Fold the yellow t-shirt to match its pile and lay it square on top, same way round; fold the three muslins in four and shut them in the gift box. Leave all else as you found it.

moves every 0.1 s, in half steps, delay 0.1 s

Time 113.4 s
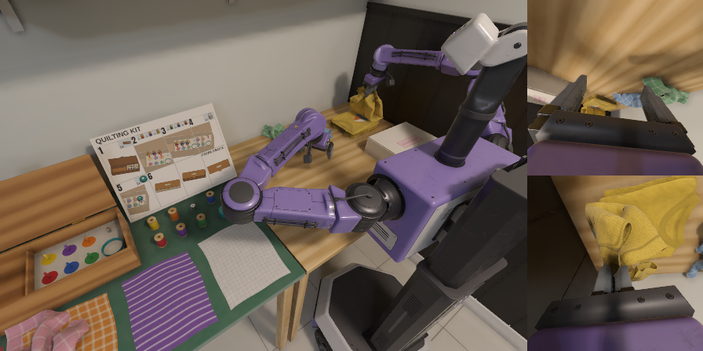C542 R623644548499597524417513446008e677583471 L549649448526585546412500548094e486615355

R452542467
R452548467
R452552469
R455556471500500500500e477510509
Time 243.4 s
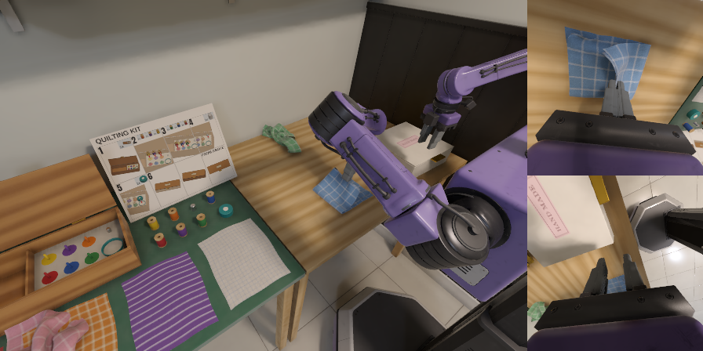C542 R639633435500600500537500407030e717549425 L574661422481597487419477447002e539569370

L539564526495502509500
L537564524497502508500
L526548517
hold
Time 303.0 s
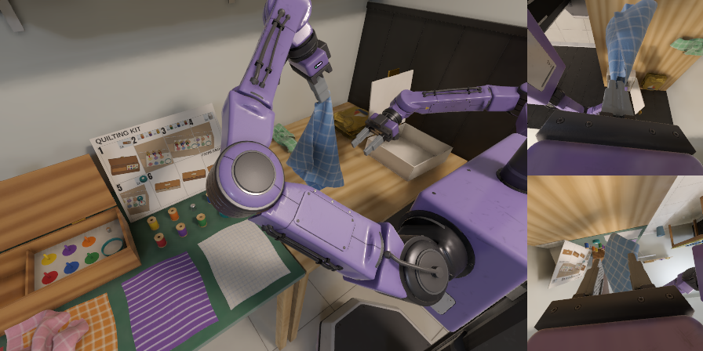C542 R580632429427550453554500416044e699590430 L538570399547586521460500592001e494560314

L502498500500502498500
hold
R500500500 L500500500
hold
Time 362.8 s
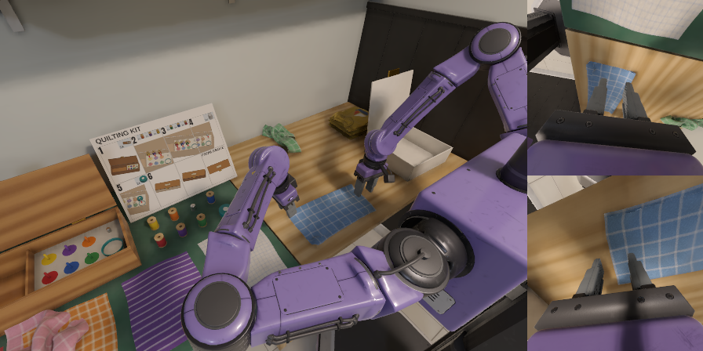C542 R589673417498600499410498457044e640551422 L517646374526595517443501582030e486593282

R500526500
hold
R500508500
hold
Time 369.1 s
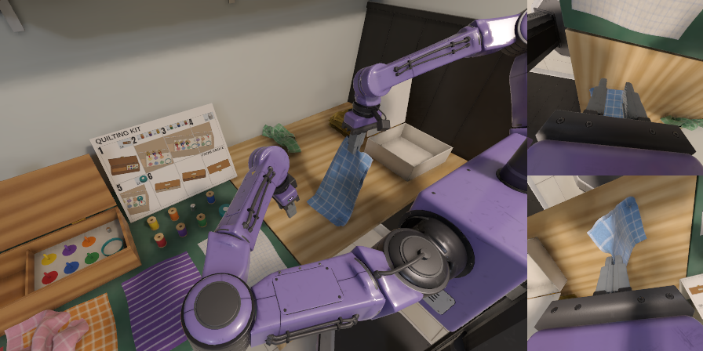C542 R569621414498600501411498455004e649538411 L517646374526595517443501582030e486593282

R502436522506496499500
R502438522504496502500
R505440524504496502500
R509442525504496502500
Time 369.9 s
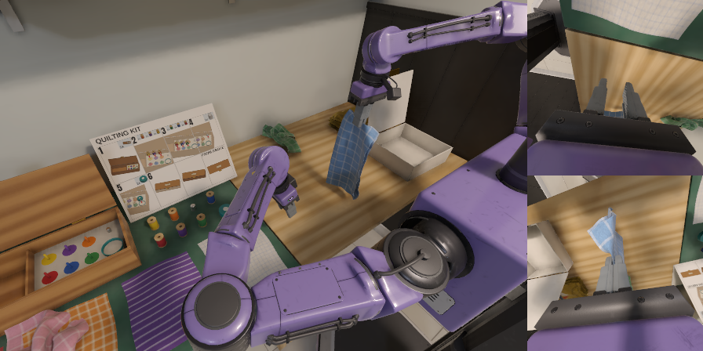C542 R571601422496600506412500452004e657535407 L517646374526595517443500582030e486594282

R542454538504496502500e547502505
R544460538504496502500
R533470529504498502500
hold
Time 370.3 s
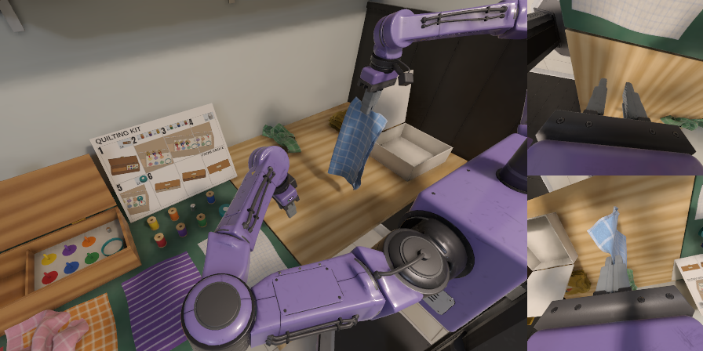C542 R577595427495600508413500450004e662536408 L517646374526595517443500582030e486593282

hold
hold
R500500500
hold
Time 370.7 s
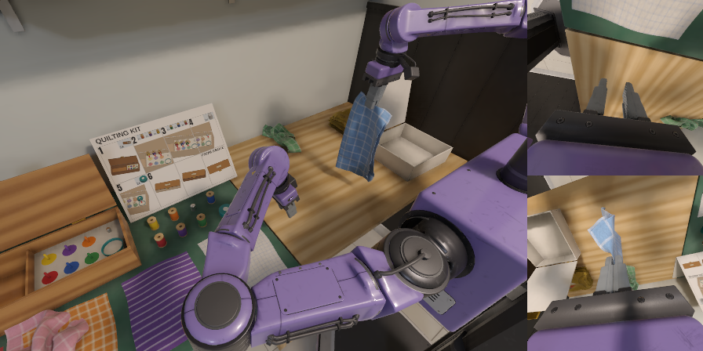C542 R579593429495599509413500450004e664536408 L517646374526595517443500582030e486593282

hold
hold
hold
hold
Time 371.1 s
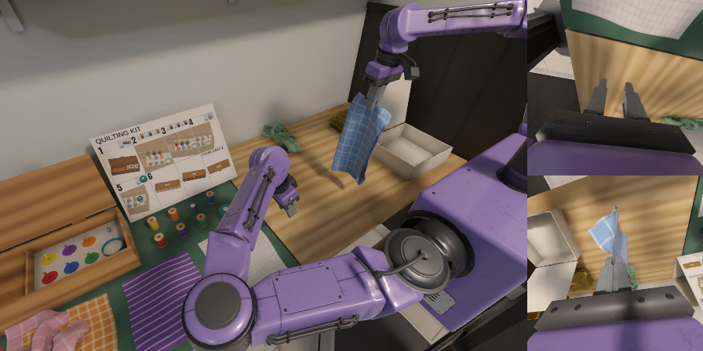C542 R579593429495599509413500450004e665536408 L517646374526595517443500582030e486593282

hold
hold
hold
hold
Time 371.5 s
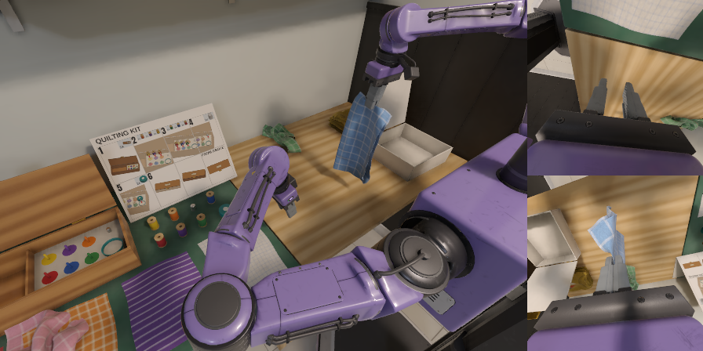C542 R579593429495599509413500450004e665536408 L517646374526595517443500582030e486593282

hold
hold
hold
hold
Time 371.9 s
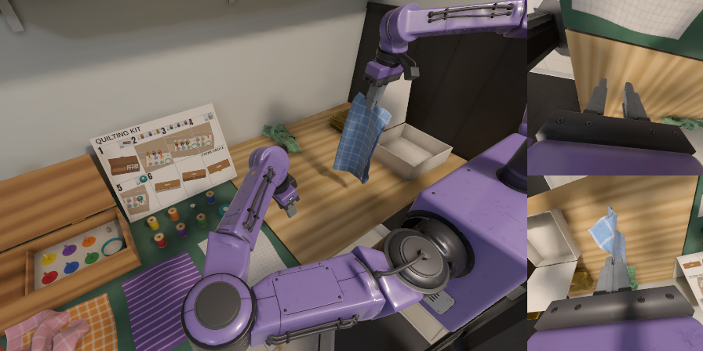C542 R579593429495599509413500450004e665536408 L517646374526595517443500582030e486593282

hold
hold
hold
hold
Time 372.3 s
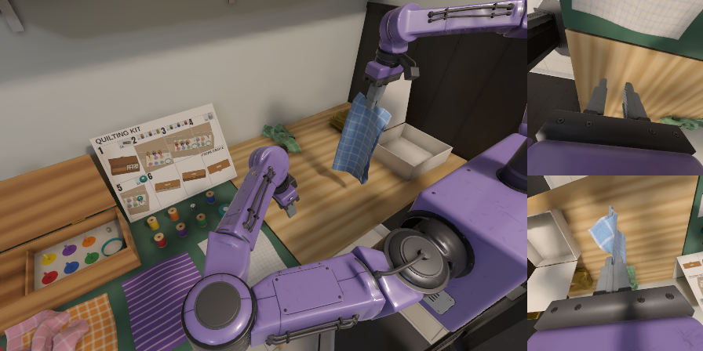C542 R579593429495599509413500450004e664536408 L517646374526595517443500582030e486593282

hold
hold
R515490510500502500500
R528482521
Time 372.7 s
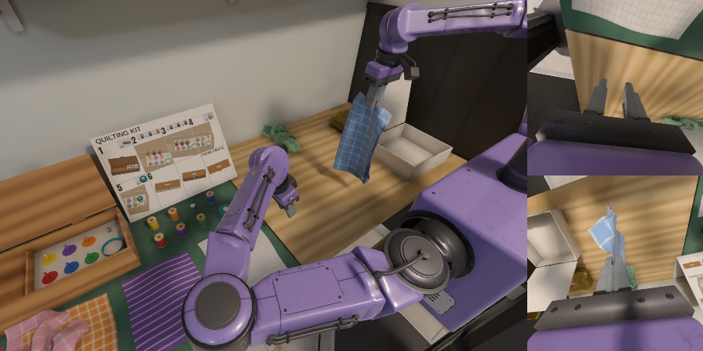C542 R579593429495599509413500450004e665536408 L517646374526595517443500582030e486593282

R541474530500504500500e537512512
R548472531500504500500e540520520
R550474533500506500500e543522522
R548478533e541524522
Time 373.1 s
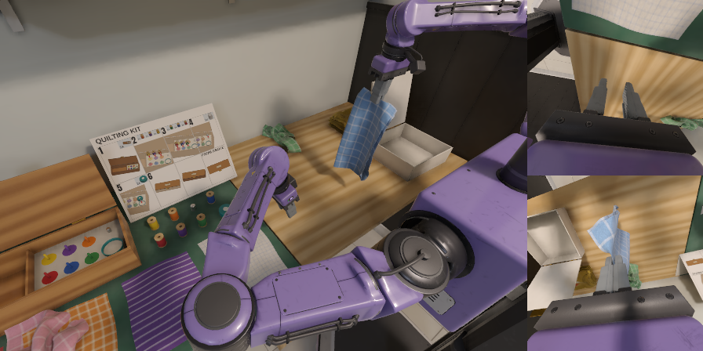C542 R585589433495599509412500452004e671538410 L517646374526595517443500582030e486594282

R548482533500506500500e541524522
R548486533e538524518
R550490533500506498500e537522512
R552494533e538524514
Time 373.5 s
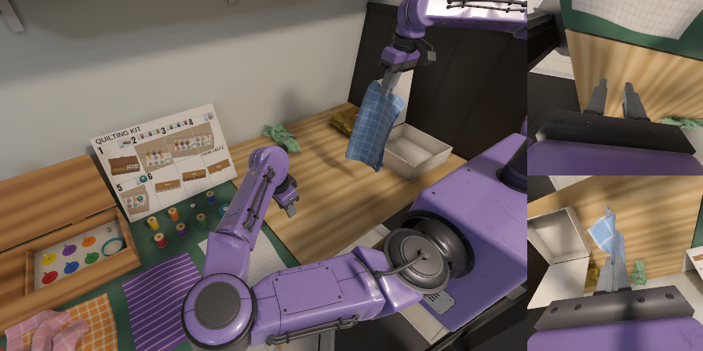C542 R592586437495599509411499454004e676541413 L517646374526595517443500582030e486593282

R552494533500506498500e538528516
R552496533e540528516
R552496535500506500500e537526510
R552496535500506500500e537528512
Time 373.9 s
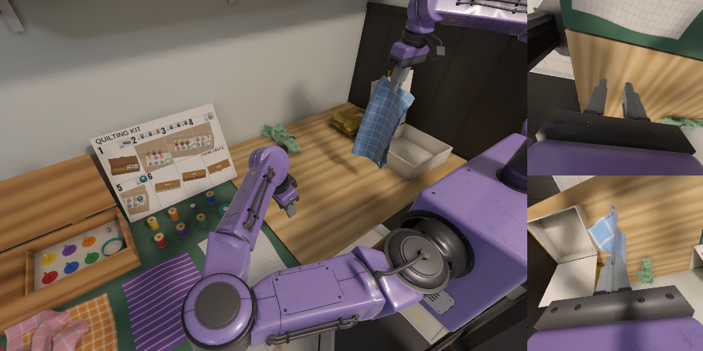C542 R601585443495599509410500457004e683546415 L517646374526595517443500582030e486593282

R552496535e536532514
R552496533502506500500e536532512
R554498534
R554498532502506498500
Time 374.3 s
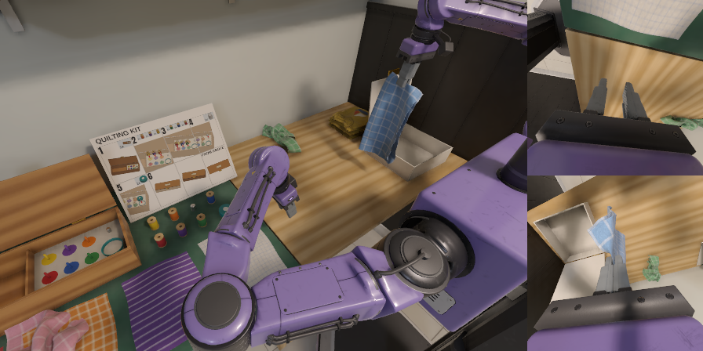C542 R609585449495599510409500459004e689551417 L517646374526595517443500582030e486593282

R552498533500506498500e529526505
R552500533e527532509
R552502535500506500500e529536511
R554504536
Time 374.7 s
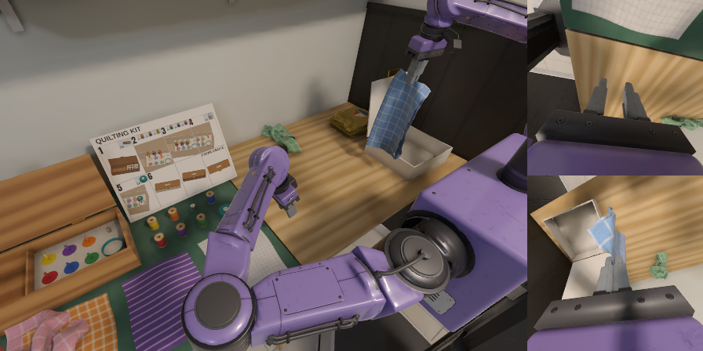C542 R616584453496599510408500462004e693554418 L517646374526595517443500582030e486593282

R556508536500506500500
R558514536
R554520534500506498500
R550524531500506498500
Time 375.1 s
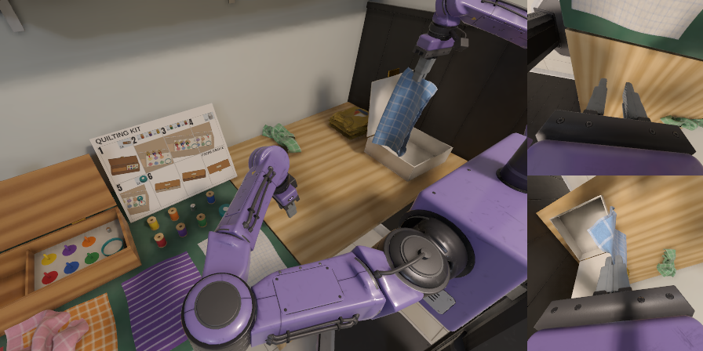C542 R625585459496599510407499464004e698559418 L517646374526595517443500582030e486593282

R539528526
R530532519500504500500
R520542514
R515552508498502500500e517538508
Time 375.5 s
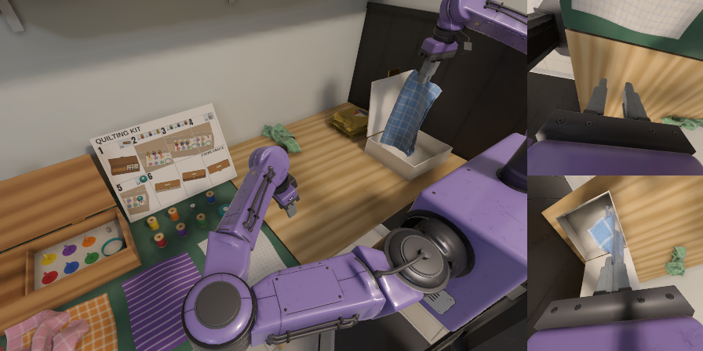C542 R632590464497599510406500467004e702563418 L517646374526595517443501582030e486593282

R511564507e515542510
R506568503498500498500
R504554502
hold
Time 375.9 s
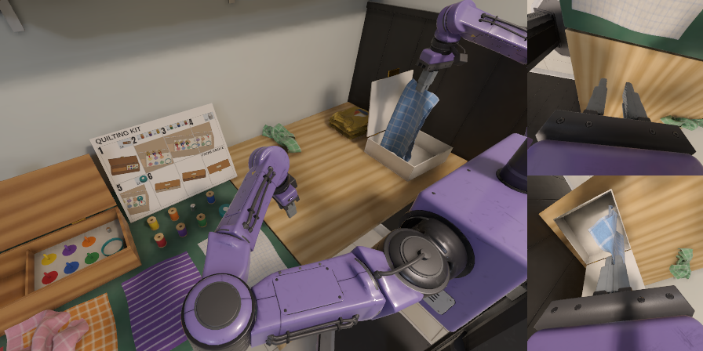C542 R634599465497600509405500467004e704569419 L517646374526595517443500582030e486594282

hold
R500502500
hold
hold
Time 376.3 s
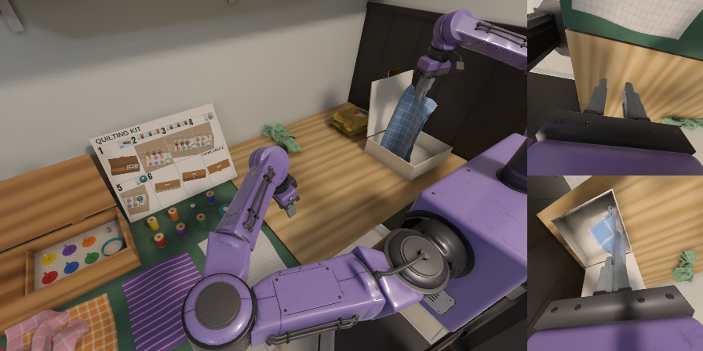C542 R634603465497600509406500467004e705571420 L517646374526595517443500582030e486594282

R500500500
hold
hold
R500502500
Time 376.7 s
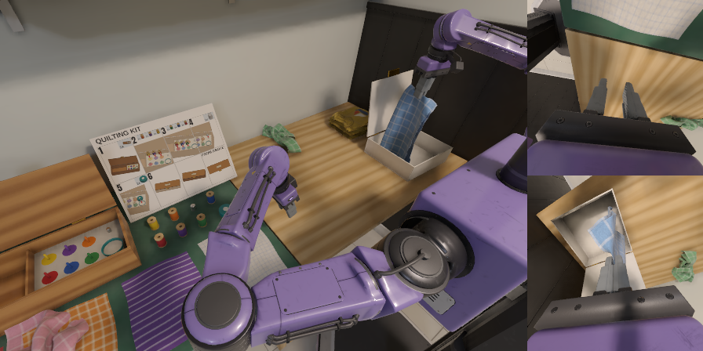C542 R634603465497600509406500467004e705571420 L517646374526595517443500582030e486594282

R502520502496500502500
R506540503494500505500
R511552507493500507500
R517554512493498509500
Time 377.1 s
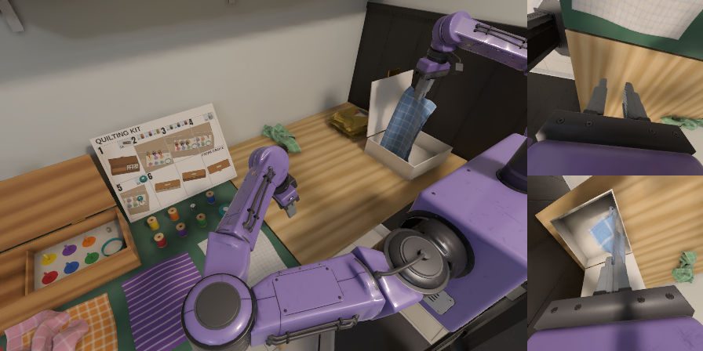C542 R634605465496600507406499467004e706573420 L517646374526595517443500582030e486594282

R524548516493496509500
R530544519495494509500
R537540522495494509500
R539540524495494507500
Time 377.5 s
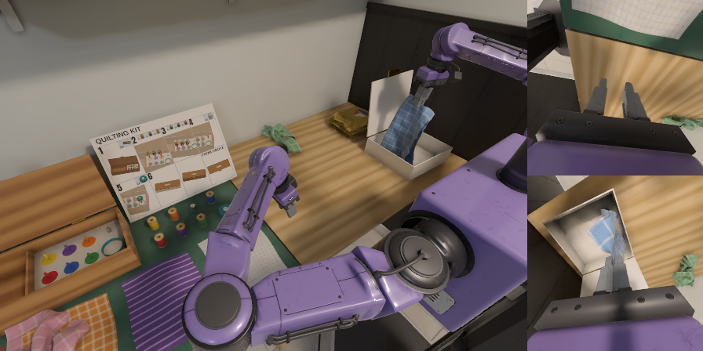C542 R637613467492600503406493466004e709579419 L517646374526595517443500582030e486594282

R541542526495494507500
R541542526496494504500
R543544526496492504500
R543544526496492502500
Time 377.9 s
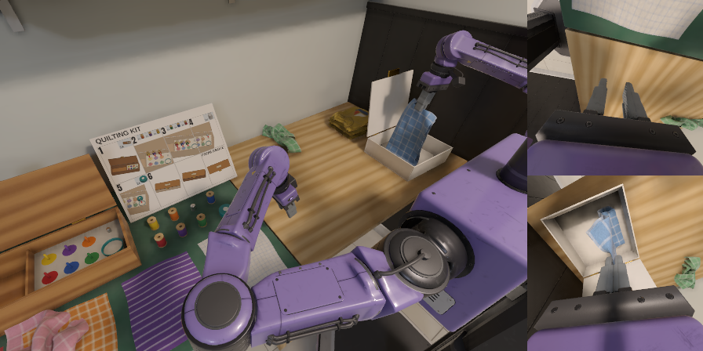C542 R644620472487599500408488462004e713586418 L517646374526595517443500582030e486594282

R543544526496492502500
R543544526496492500500
R543546526498492500500
R543548526498492498500
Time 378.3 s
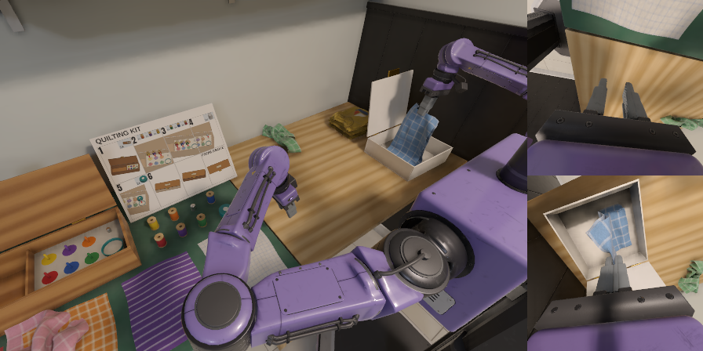C542 R650626475486599497410486459004e714589417 L517646374526595517443500582030e486594282

R543548526498492498500
R545548527500492496500
R545548527499494494500
R545550527501494494500
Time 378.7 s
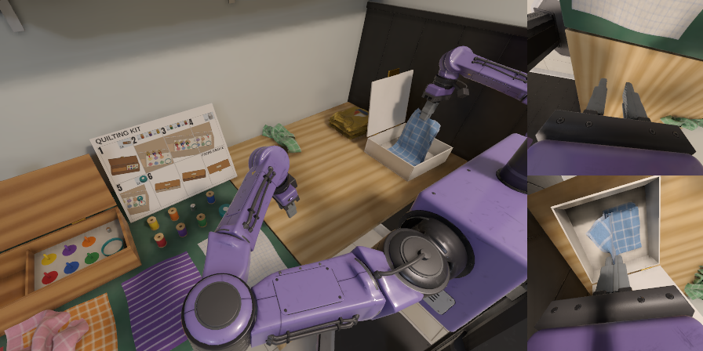C542 R658635480487599495412486455004e715592416 L517646374526595517443500582030e486594282

R543548526501494492500
R539548524503494492500
R537546522503494490500
R532544519505496489500
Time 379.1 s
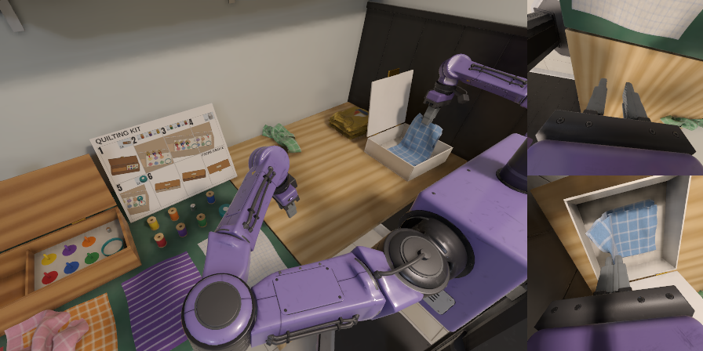C542 R664642484491599495413490452004e715593416 L517646374526595517443500582030e486594282

R523532512
R513518507
hold
hold
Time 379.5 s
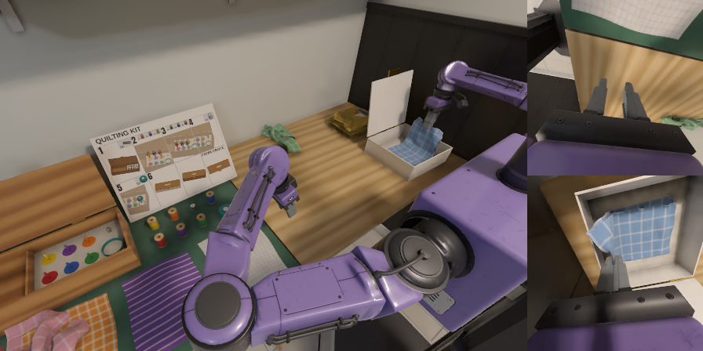C542 R668647486495600497413494450004e715594416 L517646374526595517443500582030e486594282

hold
hold
R493508495502500496500
R487518487505502493500
R478524482507502489500
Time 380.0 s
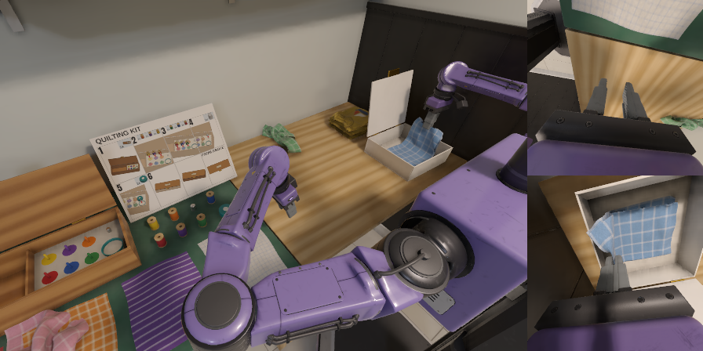C542 R668648486496600497413495450004e715594416 L517646374526595517443500582030e486594282

R474526479507502489500
R472524479507502487500
R470522479507500487500
R468520479507500489500
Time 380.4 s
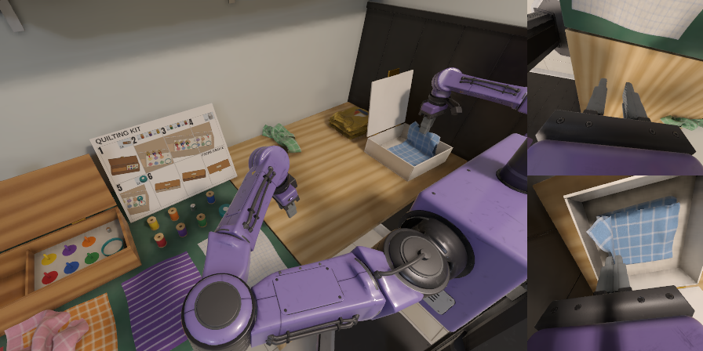C542 R664652483502600501413502451004e715594416 L517646374526595517443500582030e486594283

R466520480507500489500
R466522480507500489500
R466522480507500489500
R466524480507500489500
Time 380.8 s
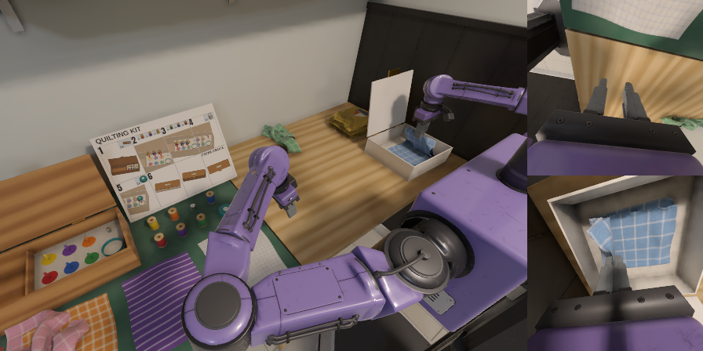C542 R659655480508600505413509452004e714592418 L517646374525595517443500582030e486594283

R468526481507500489500
R470528481505500489500
R470530481505500489500e474488523
R468532481505500489500
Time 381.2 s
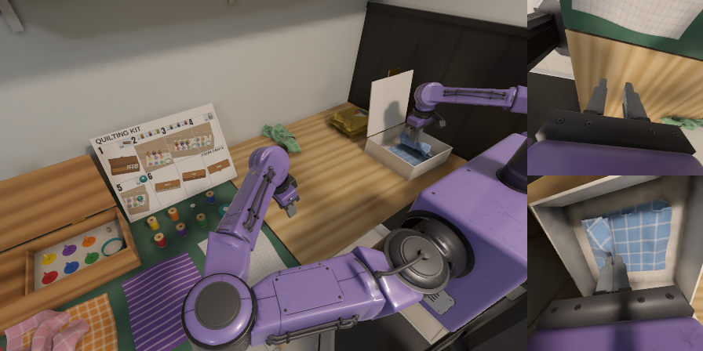C542 R654659477514599508414516452004e710589421 L517646374525595517443500582030e486594283

R468534479505500489500
R466536480505500491500
R468536479505500491500
R466540480505500493500
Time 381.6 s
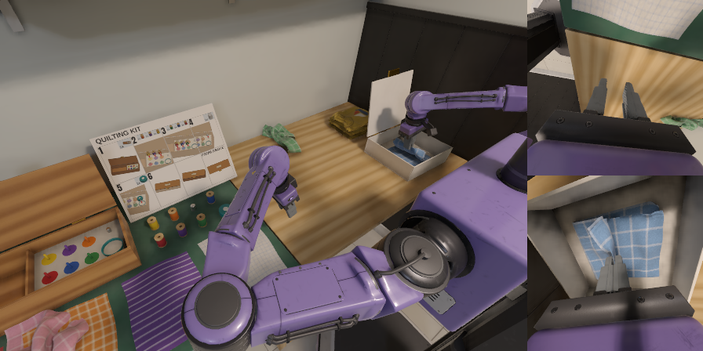C542 R649664474520597511415523453004e706587424 L517646374525595517443500582030e486593283

R468540481505500493500
R474532487
hold
hold
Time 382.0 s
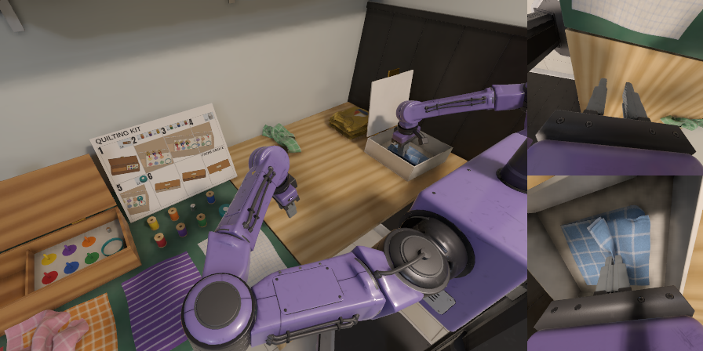C542 R644671471524596513416528454004e699585429 L517646374526595517443500582030e486593282

hold
hold
R493502495500500498500
R485506490502500496500
R478508486
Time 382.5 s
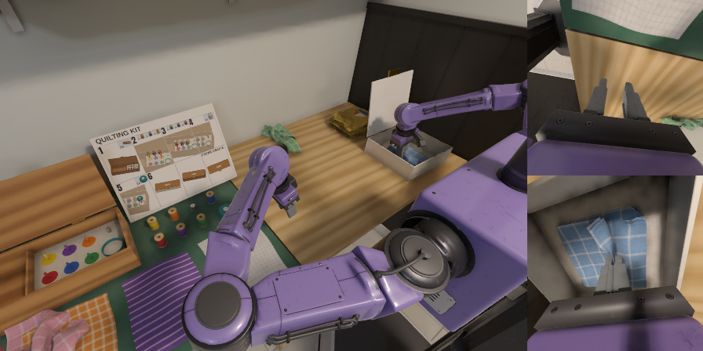C542 R643671470524596514416527454004e699585429 L517646374525595517443500582030e486593282

R476508486503498494500
R481504490
hold
hold
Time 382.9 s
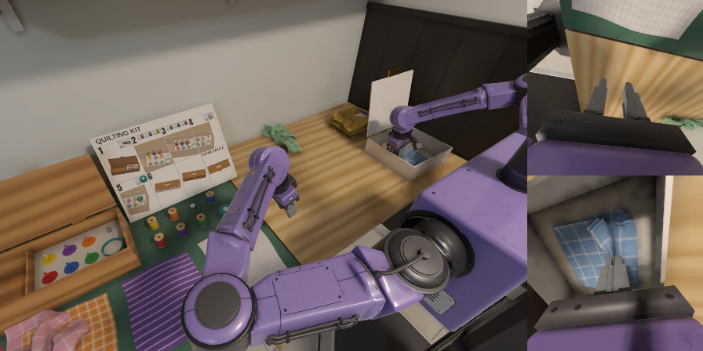C542 R640673468527595515417531454004e694583431 L517646374526595517443500582030e486593282

hold
hold
hold
R500500500500500500526
hold
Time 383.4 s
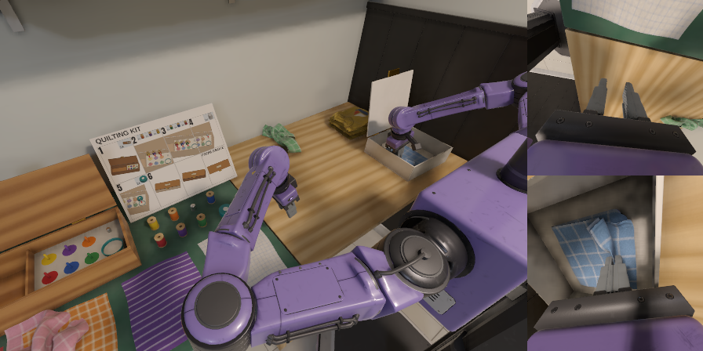C542 R639673468527595515417531454004e694583432 L517646374526595517443500582030e486593282

hold
hold
hold
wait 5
R500474498500500502500
